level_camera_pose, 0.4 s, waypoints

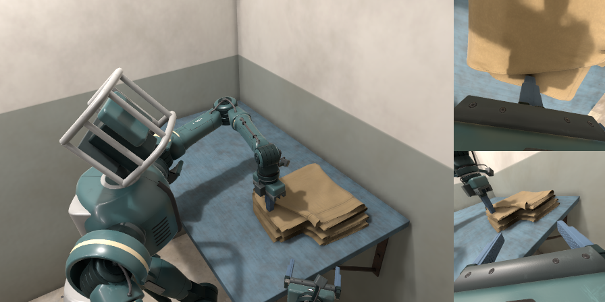R 194 852 681, 28 15 95, 96 -1 -28, 110. L 97 852 934, 5 100 2, 53 -1 -85, 0. Base. Camera 917, -3 56 83, 100 5 0
R548713420528515595596499472110 L524713483505600502553499415000 B500500500

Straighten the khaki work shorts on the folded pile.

R549713420528515595596499472110 L523714485505600502553499415000 B499500500
